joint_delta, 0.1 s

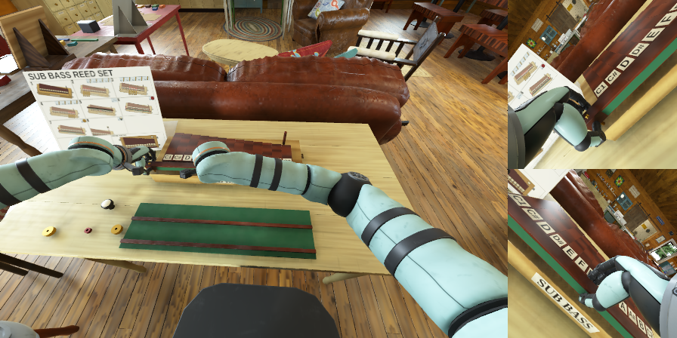R joints 74 7 -62 88 57 -116 120, 501 123 885, 11 3 -99, 99 2 11, 15, tips 13 24 104, 20 52 105, 5 52 105. L joints 33 86 -38 116 65 -58 69, 500 366 873, 5 0 -100, -100 -1 -5, 8, tips 14 -24 90, 15 -53 92, 5 -38 52. Torso joints 217. Base. Camera 157 6 1332, 61 4 -79, 6 -100 -1

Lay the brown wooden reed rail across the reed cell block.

R493505499515502490507485t501510498i499493498m500495498 L495503502512493496513492t500496499i502508496m500500500 B500500500
